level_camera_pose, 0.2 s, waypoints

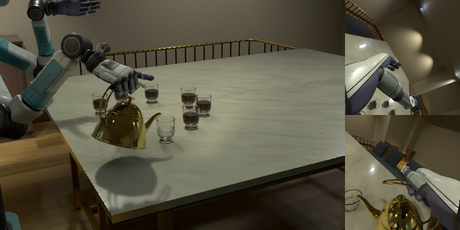R -113 341 1155, 38 92 6, 75 -27 -61, 0, tips 54 100 78, 21 31 63, 5 27 57, -11 24 49, -26 28 52. L -349 102 1800, 85 -17 -49, -51 -12 -85, 93, tips 15 10 122, 21 -103 119, 4 -105 123, -13 -106 119, -28 -101 98. Camera 521, -1 32 95, 100 3 0
R472585539538592506575473439000t500500500i500500500m500500500r500500500l500500500 L413525700585483451449488415093t500500500i500500500m500500500r500500500l500500500

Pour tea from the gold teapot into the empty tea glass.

R471585539537593505575473439000i500502496m500503498r499503498l500501498 L413525700585483451448488415093
